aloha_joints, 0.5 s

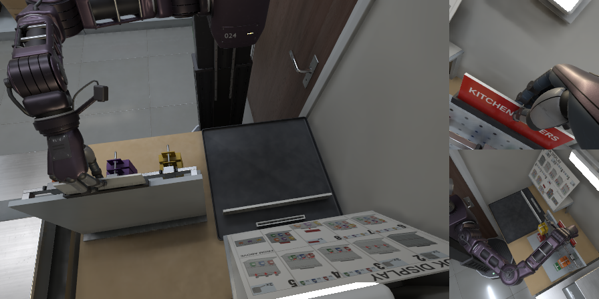R joints 120 72 -107 85 92 -59 21, 552 -391 1294, 12 15 -98, 99 -8 11, 0, tips 12 35 104, 20 45 105, 5 46 105, -9 36 47, -18 35 43. Torso joints 829. Base. Camera 770 -207 1768, -44 13 -89, 20 98 4
[2.100, 1.250, -1.862, 1.483, 1.611, -1.036, 0.365, 0.00, 0.012, 0.035, 0.104, 0.020, 0.045, 0.105, 0.005, 0.046, 0.105, -0.009, 0.036, 0.047, -0.018, 0.035, 0.043, 0.829, 0.000, 0.000, 0.000]

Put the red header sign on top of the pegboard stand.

[2.078, 1.260, -1.861, 1.478, 1.628, -1.011, 0.356, 0.00, 0.020, 0.075, 0.075, 0.014, 0.022, 0.091, 0.004, 0.024, 0.090, -0.009, 0.036, 0.046, -0.018, 0.035, 0.043, 0.829, 0.000, 0.000, 0.000]
